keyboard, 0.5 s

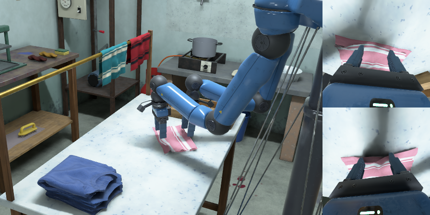R 152 720 1445, -5 100 -1, 26 0 -96, 70. L 31 718 1415, 8 100 2, -26 0 97, 69. Base. Camera 759, 2 39 92, 100 -5 0

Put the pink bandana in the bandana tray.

R> a6 f12 s2 e2 L> a1 f12 s1 l1
